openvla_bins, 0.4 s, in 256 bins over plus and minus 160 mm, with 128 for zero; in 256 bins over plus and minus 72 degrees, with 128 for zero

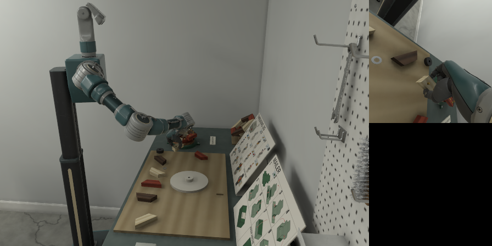R -45 130 1666, 21 76 61, -84 -18 51, 16, tips 15 25 124, 16 69 125, 7 44 63, -10 41 57, -22 41 52. Base. Camera 1648, 0 -94 -35

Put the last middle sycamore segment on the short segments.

132 115 151 129 155 138 3 128 128 128 128 128 128 128 128 128 128 128 128 128 128 128 128 128 128
